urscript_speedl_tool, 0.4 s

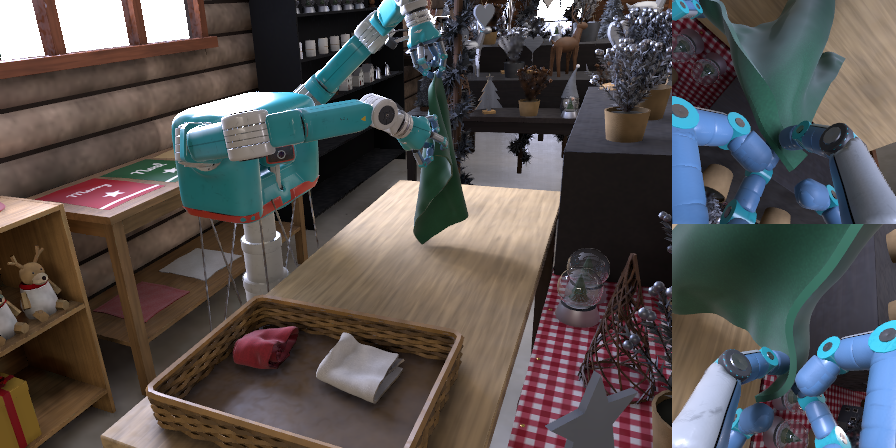R 224 329 1316, 70 53 48, 65 -21 -73, 1, tips 0 -3 120, 19 0 91, 0 11 121, -19 0 91. L 237 175 1457, 27 95 -14, -85 30 43, 2, tips 0 5 120, 19 0 91, 0 -10 123, -19 0 91. Base. Camera 1445, -2 36 93, 100 7 0

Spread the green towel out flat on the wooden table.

speedl(in_tool([0.028, 0.137, -0.051, -0.13, -0.57, -0.34]), a=5) # right
rq_move(255) # right
set_thumb([0.000, 0.000, 0.000]) # right
set_index([0.000, 0.000, 0.000]) # right
set_middle([0.000, 0.000, 0.000]) # right
set_ring([0.000, 0.000, 0.000]) # right
speedl(in_tool([-0.028, -0.124, 0.057, 0.43, 0.16, -0.03]), a=5) # left
rq_move(255) # left
set_thumb([0.000, 0.000, 0.000]) # left
set_index([0.000, 0.000, 0.000]) # left
set_middle([0.000, 0.000, 0.000]) # left
set_ring([0.000, 0.000, 0.000]) # left
set_base([0.000, 0.000, 0.000])
